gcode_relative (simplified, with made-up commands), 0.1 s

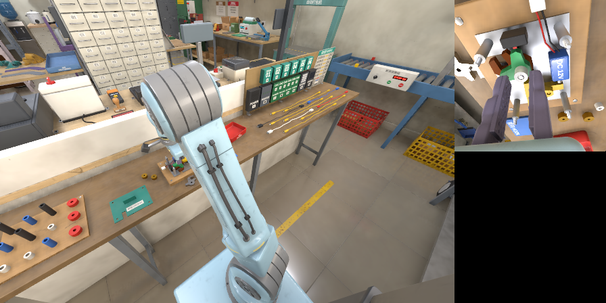R 521 15 65, 0 -1 -100, 100 2 0, 21. Base. Camera 7 135 541, 60 -44 -67, -59 -81 0

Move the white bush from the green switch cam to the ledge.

G91 G1 X-1.3 Y-0.1 Z-3.0
